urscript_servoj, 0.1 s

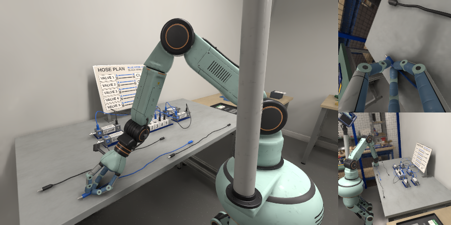R joints -44 41 117 120 32 15, 278 491 861, -1 72 -69, 2 -69 -72, 6, tips 0 -18 146, 8 1 143, -6 1 142. Torso joints 279. Base. Camera -211 589 1321, 70 -62 -36, -66 -75 3
servoj([-0.7762, 0.7161, 2.0362, 2.0918, 0.5586, 0.2691])
rq_move(245)
set_thumb([0.000, -0.018, 0.146])
set_index([0.008, 0.001, 0.143])
set_middle([-0.006, 0.001, 0.142])
set_torso([0.279])
set_base([0.000, 0.000, 0.0000])

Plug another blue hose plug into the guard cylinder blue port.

servoj([-0.7944, 0.6345, 2.0153, 1.8331, 0.4636, 0.5473])
rq_move(255)
set_thumb([0.000, -0.017, 0.146])
set_index([0.001, 0.002, 0.140])
set_middle([0.000, 0.000, 0.139])
